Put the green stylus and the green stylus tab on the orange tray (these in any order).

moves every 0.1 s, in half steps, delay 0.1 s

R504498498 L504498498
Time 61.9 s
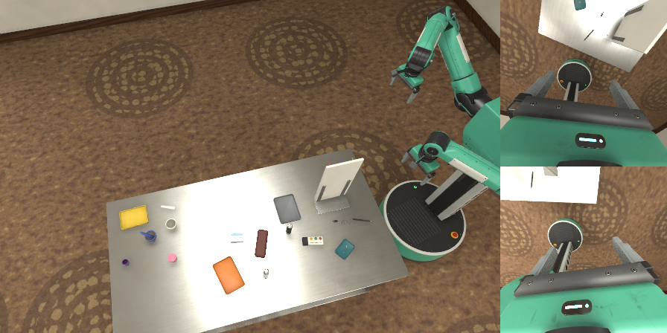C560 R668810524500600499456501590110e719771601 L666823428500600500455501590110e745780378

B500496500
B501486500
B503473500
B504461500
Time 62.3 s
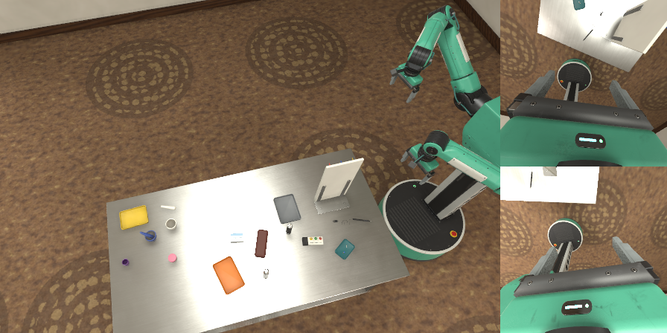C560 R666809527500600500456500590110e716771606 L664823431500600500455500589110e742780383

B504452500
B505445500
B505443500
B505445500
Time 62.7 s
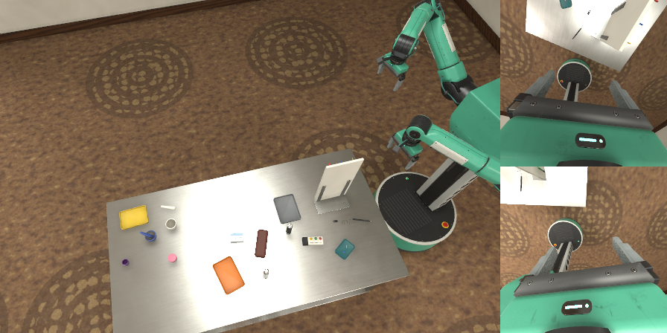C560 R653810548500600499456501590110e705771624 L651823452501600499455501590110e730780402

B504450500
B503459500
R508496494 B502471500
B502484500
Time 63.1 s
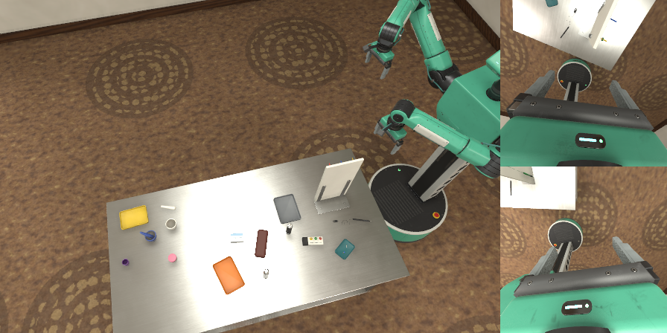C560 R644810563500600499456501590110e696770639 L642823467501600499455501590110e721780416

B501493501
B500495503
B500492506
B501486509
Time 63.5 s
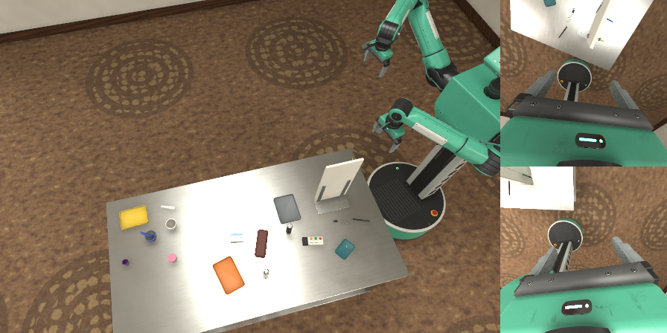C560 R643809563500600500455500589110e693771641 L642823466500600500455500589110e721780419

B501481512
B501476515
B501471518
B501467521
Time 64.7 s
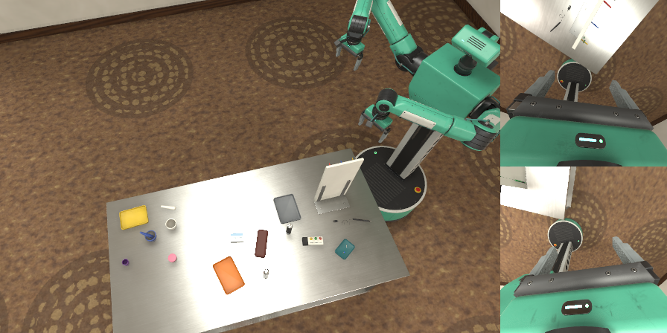C560 R609810574500600499437501577110e641771661 L629823480501600500436501577110e716780450

B504436541
B504435541
B504433541
B504432543
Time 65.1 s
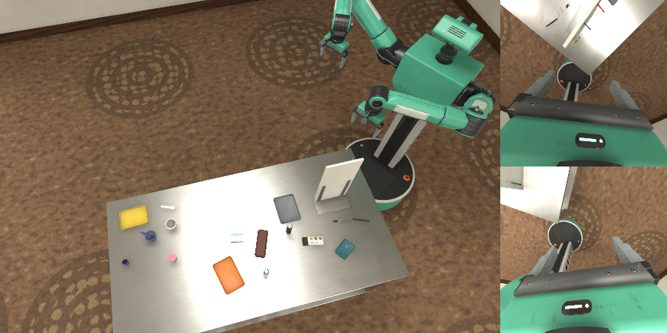C560 R590810576500600499428501569110e611771666 L621823485501600500427501569110e712780466

B505431544
B505430544
B505430544
B504432543
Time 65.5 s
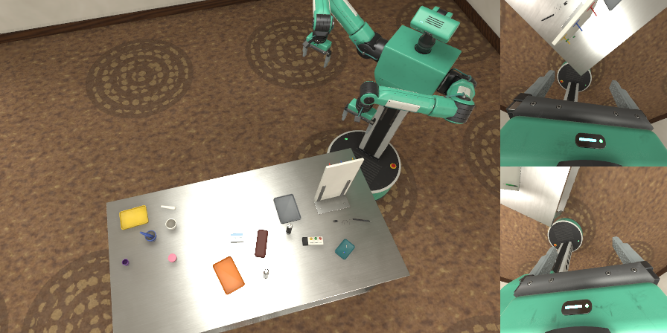C560 R569810575500600499419501559110e579771667 L612823489501600500419501559110e704780482

B504432543
B504431543
B505432543
B504435541
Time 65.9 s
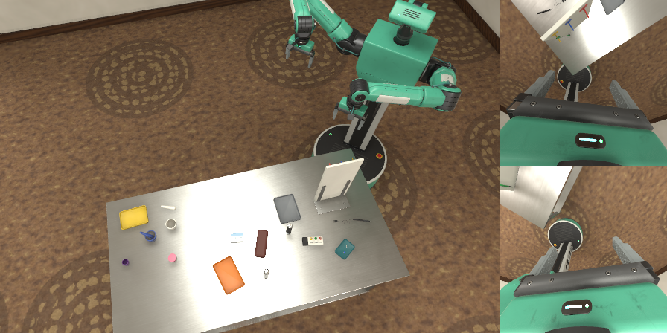C560 R550810573500600499413501548110e547771665 L603823493501600500412501548110e696780497

B504437540
B504439539
B504441537
B503445535
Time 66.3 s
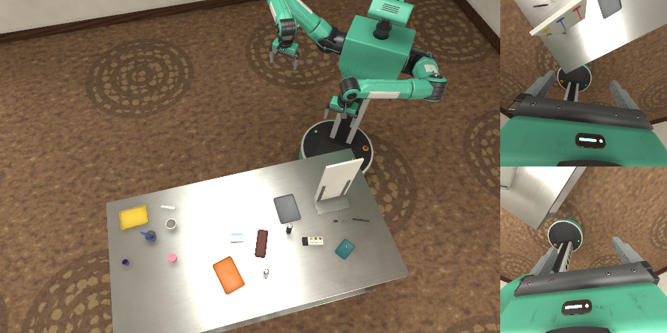C560 R532810568501600500408501538110e519771659 L594823494501600500407501538110e686780509

B502448533
B502451531
B502454528
B502459525
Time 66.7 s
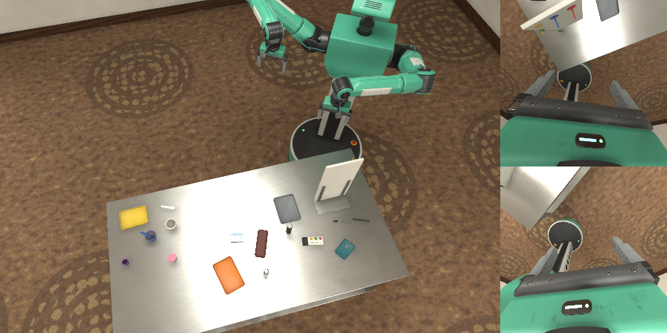C560 R518810563501600500404501529110e497771653 L587823495501600500404501529110e677780518

B502463523
B502468521
B501472518
B501477515
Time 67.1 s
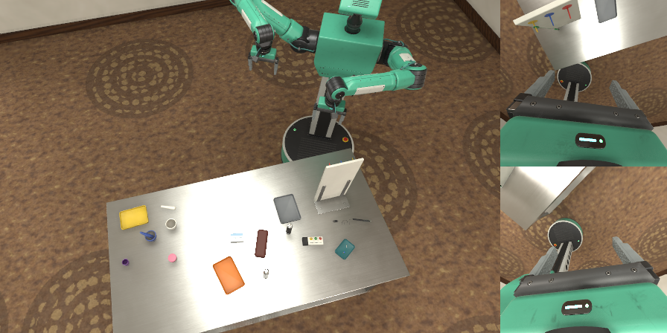C560 R509810558501600500403501523110e483771647 L582823495501600500403501523110e671780524

B501481512
B501486509
B500491505
hold
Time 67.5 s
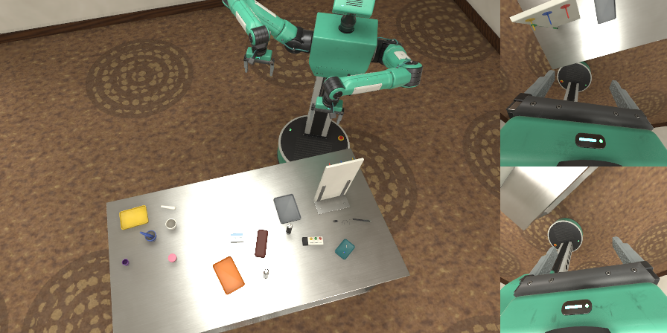C560 R505810556501600500402501521110e477771644 L580823495501600500402501520110e668780526

hold
hold
L509504500496498500460
L512514498488496499460
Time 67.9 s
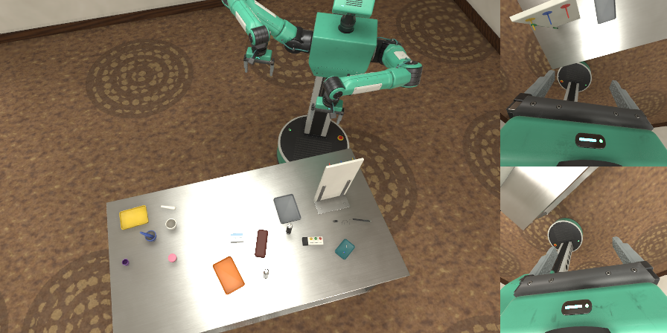C560 R506810556501600500402501521110e477771644 L581824495501600499402501520104e668780526

L524526494478494500460
L536536488469490500460
L548546484462488500462
L554554483457486500500
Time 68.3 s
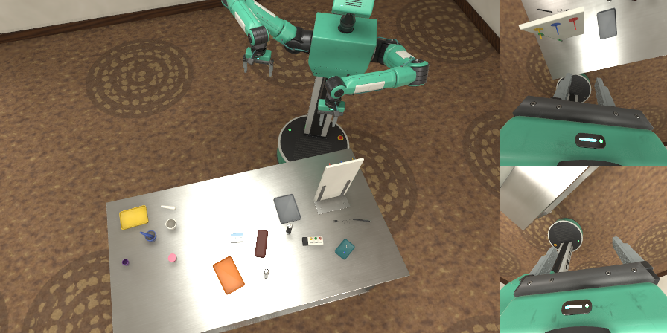C560 R505810556501600500402501521110e477771644 L587832492502598478401505513030e677778527

L553556481453484500500
L552556482453484500500
L552556482453484500500e514484511
L553558481454484499500e502488508
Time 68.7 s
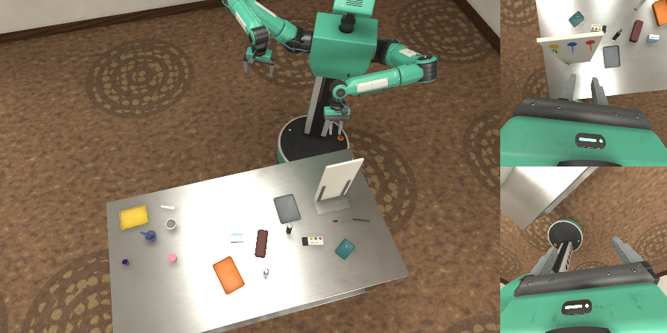C560 R506810556501600500402501521110e476771644 L598844488506584446400507499030e684774529

L553558481454484499500
L553558481453484497500
L553558481452486498500
L553556481453486500500
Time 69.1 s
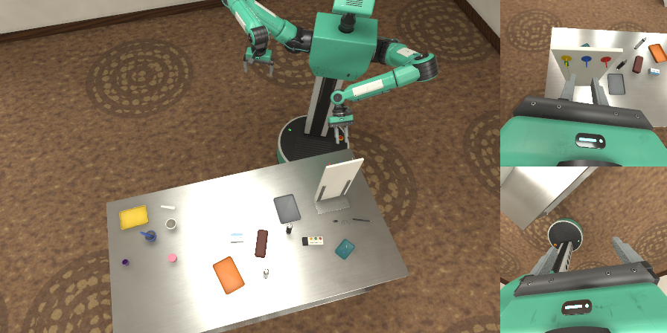C560 R506810556501600500402501521110e476771644 L609857483515561422401506486030e681775529

L548550484458486502500
L540542486464488501500
L529528492475492499500
L521518496484494499500
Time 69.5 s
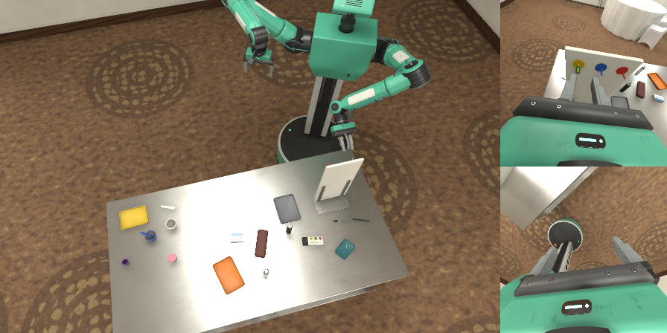C560 R505810556501600500402501521110e477771644 L617866480521540411403500477030e674781525

L511508499
L505502502497498499500
hold
hold
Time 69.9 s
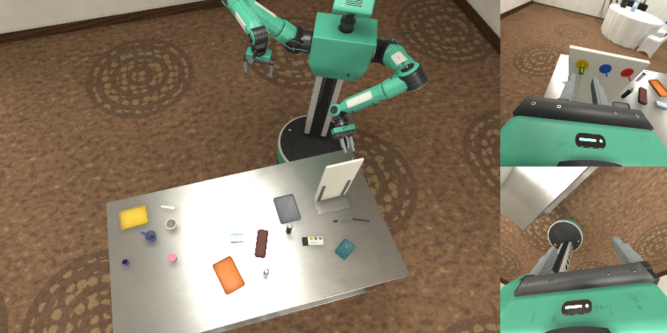C560 R505810556501600500402501521110e476771644 L618867480523536410403500475030e672783525

L503498501
hold
L504496503
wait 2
L505498502
hold
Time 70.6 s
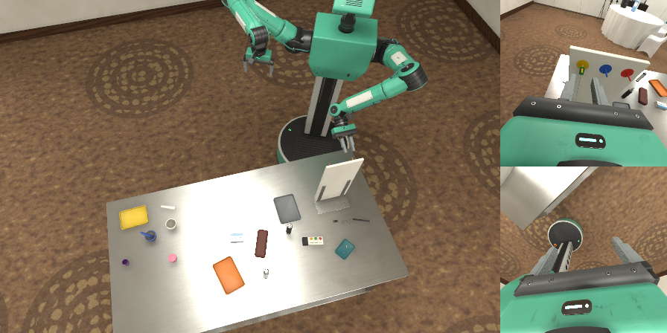C560 R505810556501600500402501521110e476771644 L618867480523536410403500475030e673782525

hold
L508504489
L514510475e518526486
L517516464e534540478
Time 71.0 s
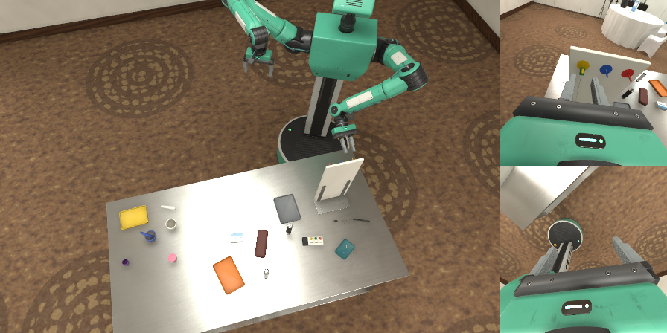C560 R505810556501600500402501521110e476771644 L619868478523536410403500475030e675784524

L517518459500502500500e528538481
L516516462
L512512471
L505506484
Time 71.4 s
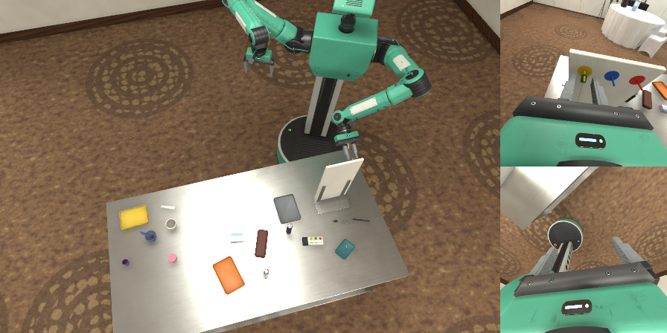C560 R506810556501600500402501521110e476771644 L622872470522536410403500476030e679789521

L503502494
hold
hold
hold
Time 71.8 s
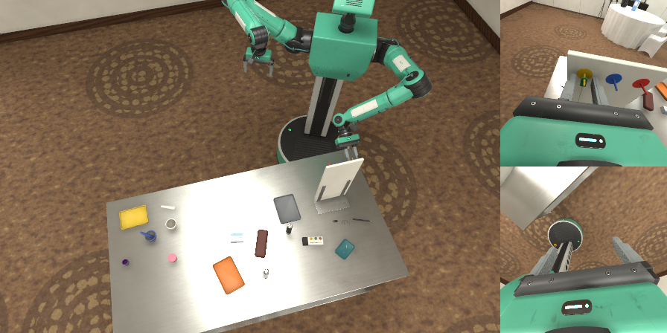C560 R505810556501600500402501521110e476771644 L622872468522536410403500476030e680790521

L504498503498500501478
hold
hold
hold
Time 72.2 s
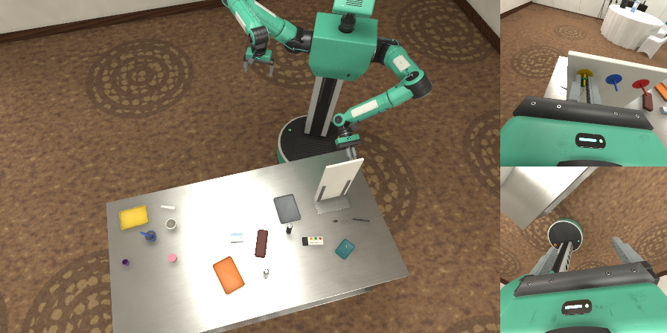C560 R505810556501600500402501521110e476771644 L622872468522536409403500476011e679790521

hold
L503500501500500500496
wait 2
L503498510
L501498520503498501500
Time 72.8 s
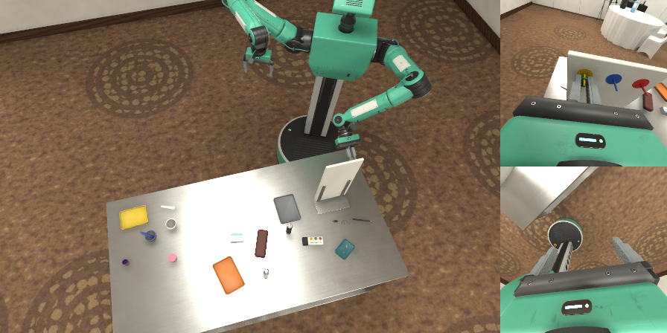C560 R505810556501600500402501521110e476771644 L622872468522536409403500476011e679790521

L498496530
L495496539
L494494548500500500500
L489488553
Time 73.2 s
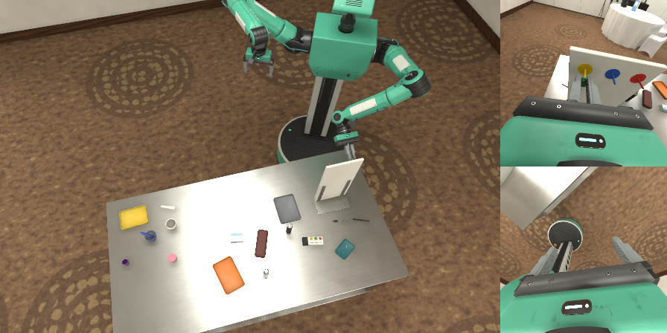C560 R505810556501600500402501521110e476771644 L621872474523537410403500476011e678789521

L488480556
L487470557
L489458553
L491448548
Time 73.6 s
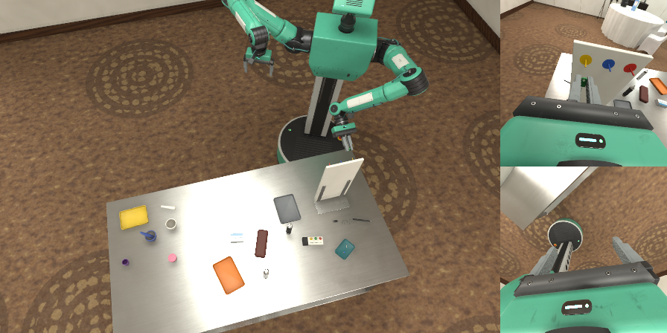C560 R505810556501600500402501521110e476771644 L618867486523537410403500476011e675785523

L493436539
L495426534
L499424523
L499426516
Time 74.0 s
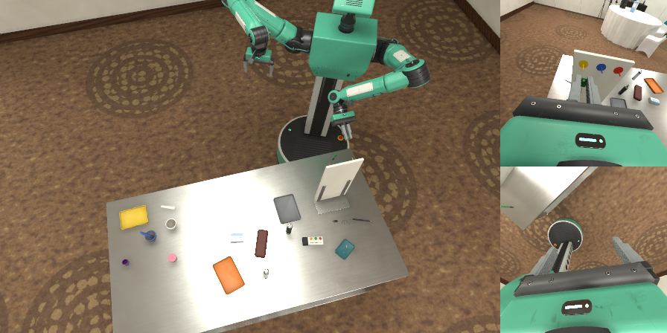C560 R506810556501600500402501521110e477771644 L616853494523537410403500476011e677776528

L501434511
L500446509
L502460508
L503470505
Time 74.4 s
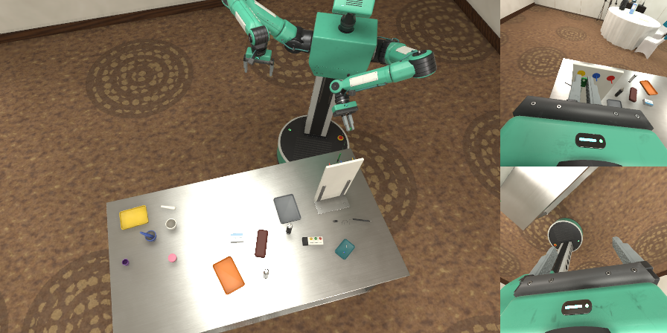C560 R506810556501600500402501521110e476771644 L615841496523537410403500476011e680769533

hold
hold
L503498501
hold
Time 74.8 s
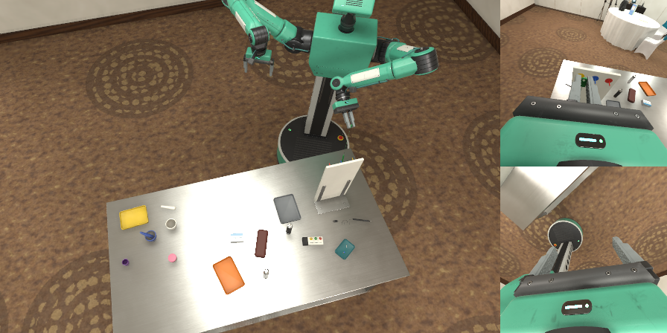C560 R505810556501600500402501521110e476771644 L615838496523537410403500475011e681769533

hold
hold
hold
hold
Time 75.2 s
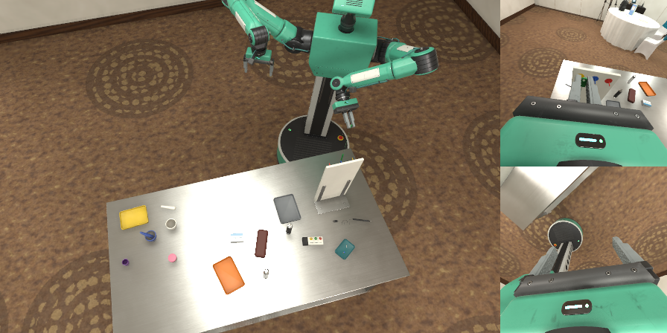C560 R505810556501600500402501521110e476771644 L615838496523537410403500475011e681768533

hold
hold
hold
hold
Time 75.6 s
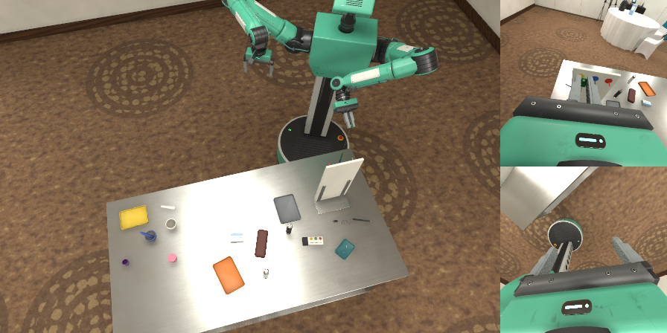C560 R505810556501600500402501521110e476771644 L615838496523537410403500475011e681768533

hold
hold
hold
hold
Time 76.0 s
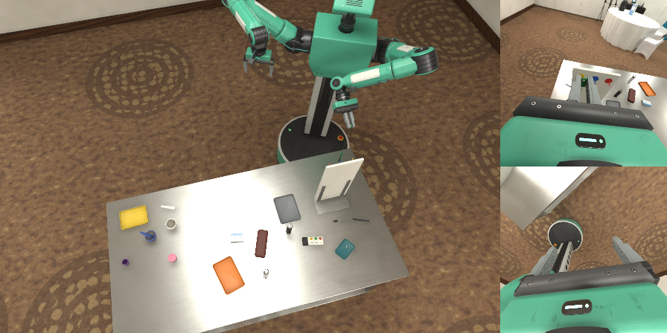C560 R505810556501600500402501521110e476771644 L615838496523537410403500475011e681768533

hold
hold
hold
hold
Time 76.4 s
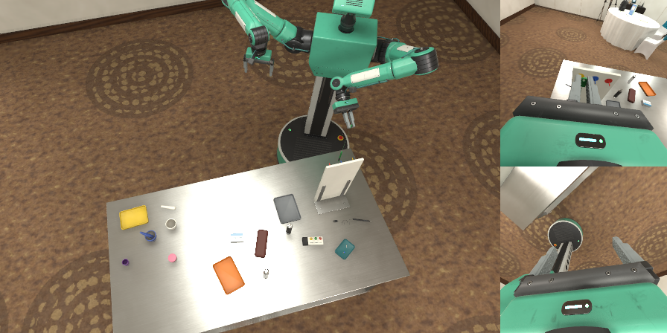C560 R505810556501600500402501521110e476771644 L615838496523537410403500475011e681768533

hold
hold
hold
hold
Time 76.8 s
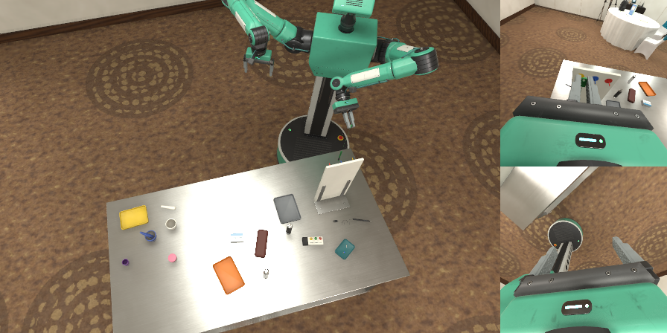C560 R505810556501600500402501521110e476771644 L615838496523537410403500475011e681768533

hold
hold
hold
hold
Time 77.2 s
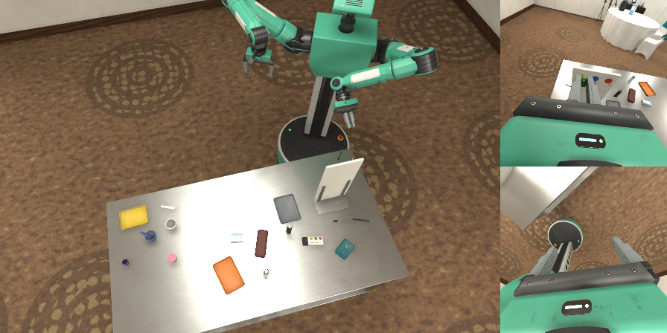C560 R505810556501600500402501521110e476771644 L615838496523537410403500475011e681768533

hold
hold
hold
B501498500
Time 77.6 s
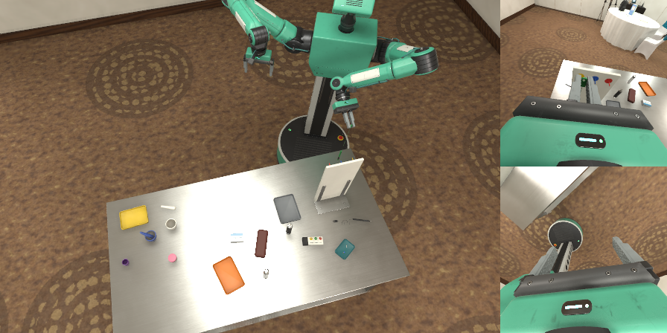C560 R505810556501600500402501521110e476771644 L615838496523537410403500475011e681768533

B503495499
B506491499
B509487498
B513483497
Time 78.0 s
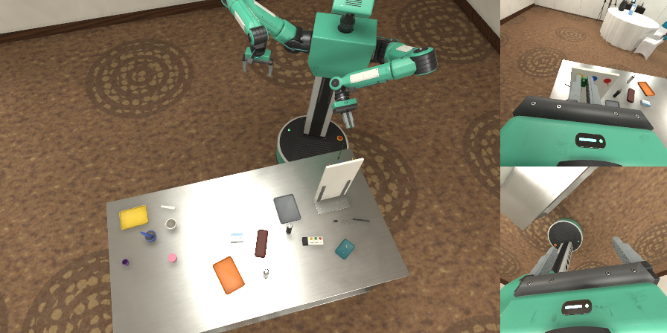C560 R503810555501600500402501521110e473771643 L612838495523536410403500476011e677769532

B516479496
B518474496
B521470495
B524467495
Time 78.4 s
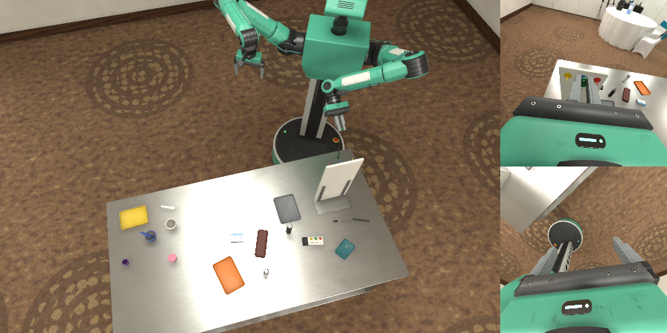C560 R491810551501600500402501522110e461771639 L600838490522537410403500477011e663769526

B526463494
B529459493
B532456493
B533453492
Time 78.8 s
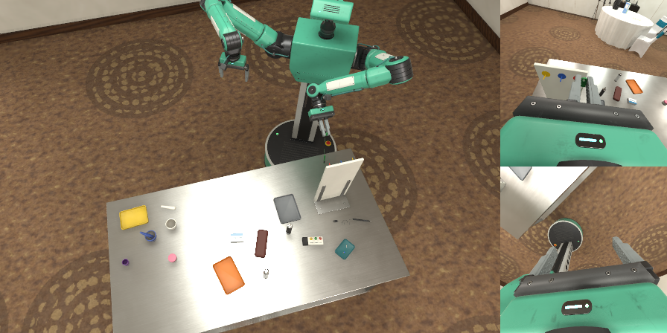C560 R471810546501600500403501524110e442771634 L579838482520536409402500479011e642769516

B535450492
L503498505 B538447491
B539445491
B540443491
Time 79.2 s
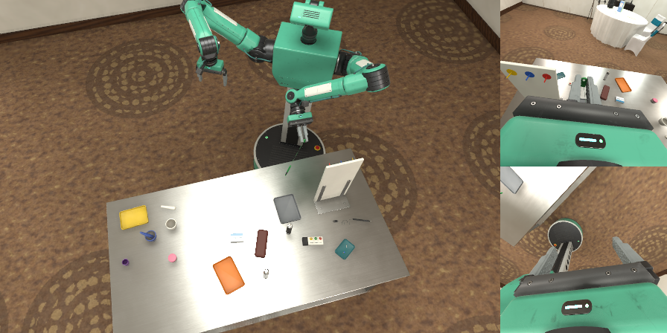C560 R444810539501600500404501526110e417771628 L550838473518537409402500481011e614769505

B541441490
B543440490
B543439490
B544438490
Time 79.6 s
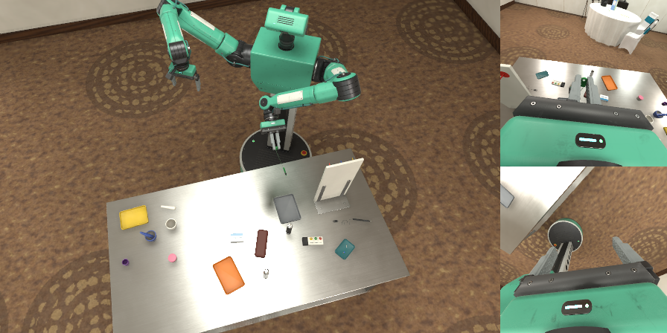C560 R413810532501600500404501529110e388771622 L517838463515536408401500484011e582769493

B545437489
B544437490
B544437490
B543438490
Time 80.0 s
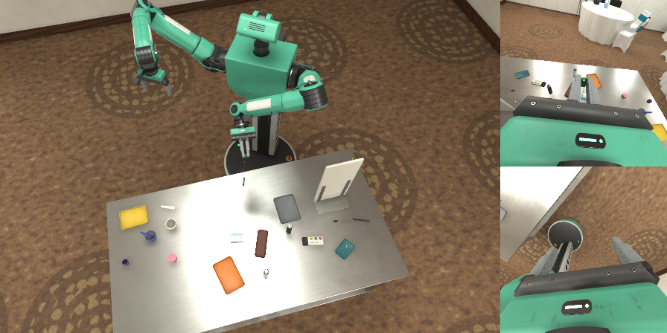C560 R380810525501600500405501532110e358771616 L482838453512537408401500487011e548769482

B544438489
B543440490
B542442490
B540443491
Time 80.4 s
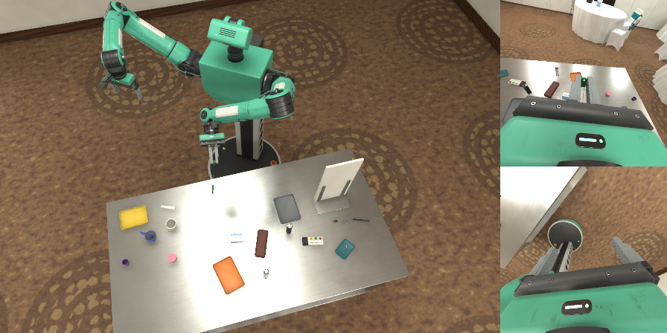C560 R347810520501600500406501535110e328771611 L447838445510537407401500490011e514768471

B539444491
B538447491
B536450492
B534452492
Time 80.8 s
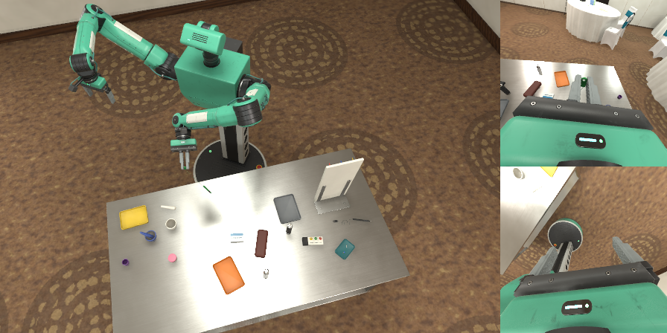C560 R318810517501600500407501537110e302771608 L416838439507536407400500492011e484768463

B532455493
B529459493
B527462494
B524466494
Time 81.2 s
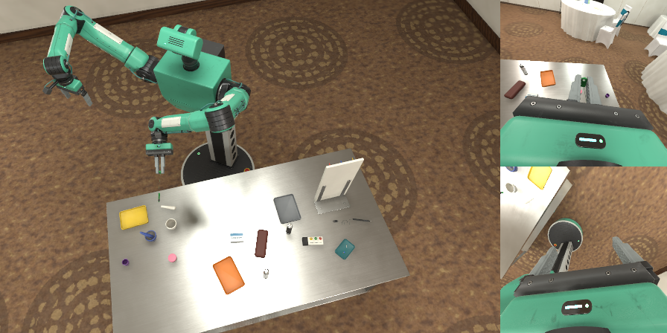C560 R295810514501600500408501539110e281771605 L391838434505537407400500495011e461768457

B522470495
B519473496
B516477496
B512482497
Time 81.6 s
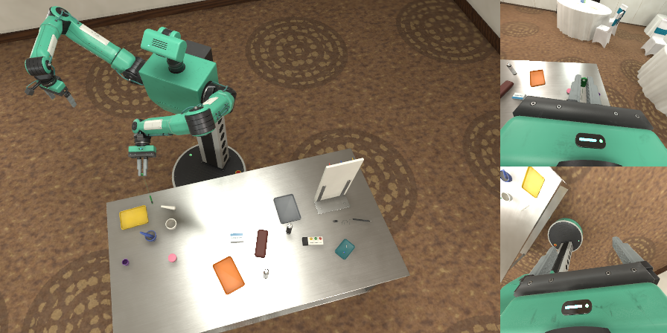C560 R279810512501600500409501540110e268771604 L374838431504537407400500496011e445768453

B510486498
B507491498
B504495499
hold
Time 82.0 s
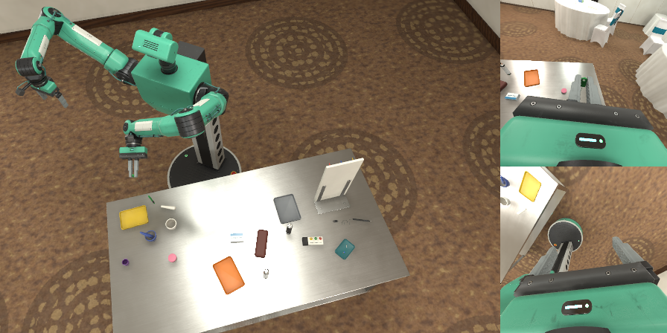C560 R272810512501600500409501541110e263771604 L366838430503537407400500497011e439768452

hold
hold
hold
hold
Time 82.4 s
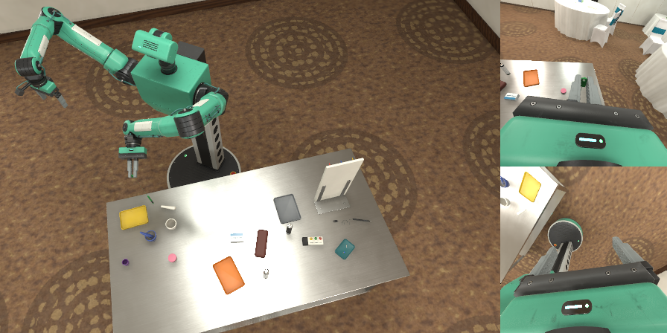C560 R273810512501600500409501541110e263771604 L367838430503536407400500497011e439768452

hold
hold
hold
hold
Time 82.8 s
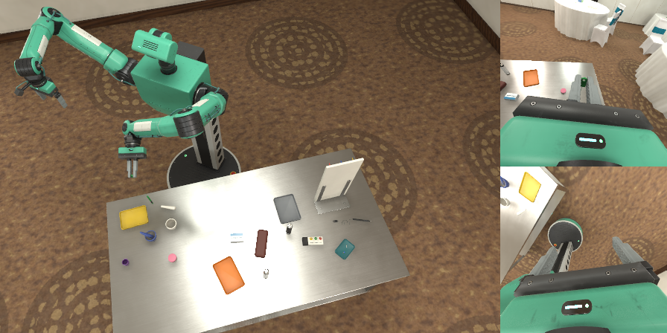C560 R272810512501600500409501541110e263771604 L366838430503537407400500497011e439769452

hold
hold
hold
hold
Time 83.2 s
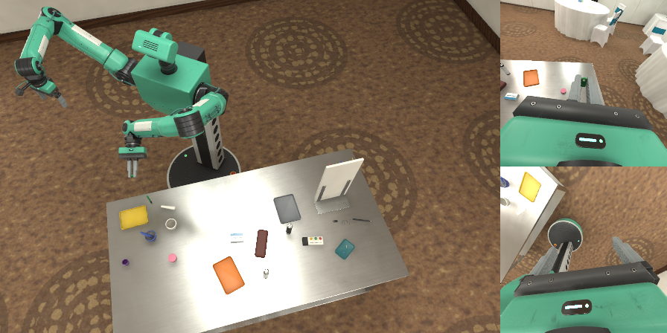C560 R272810512501600500409501541110e263771604 L367838430503537407400500497011e439769452

hold
hold
hold
L514500493503500501500
L527504482505500502500
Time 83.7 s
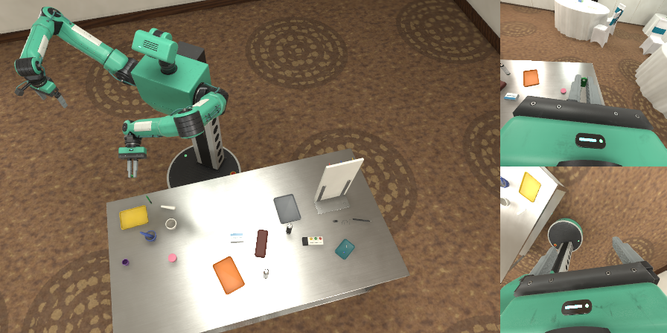C560 R272810512501600500409501541110e263771604 L367838430503537407400500497011e440769452

L542506469510498502500
L553508459514498502500
L567510447519496502500
L580514438522496502500
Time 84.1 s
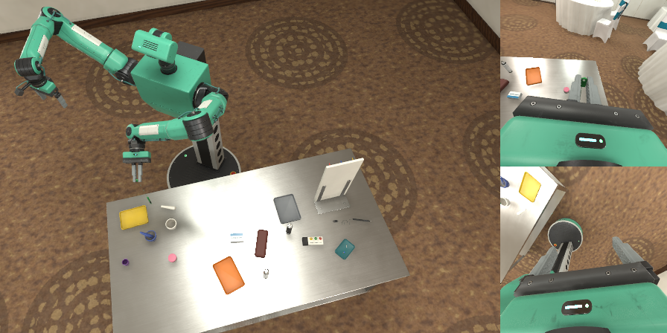C560 R272810512501600500409501541110e263771604 L375840422504544411400500495011e455771449

L595516426522496502500
L603518417522496502500e631536500
L611520413522496502500
L609520414522496502500e628568503
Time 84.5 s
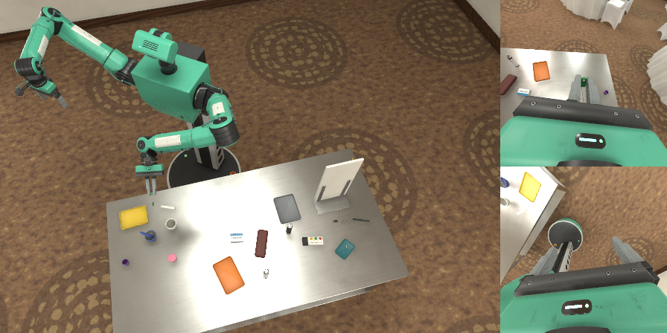C560 R272810511501600500409501541110e263771604 L395844405506558419400499492011e482779448

L610518412522496504500e618576506
L610520412522496502500e596560516
L610518412522496502500e579556518
L605520416522496502500e565562513
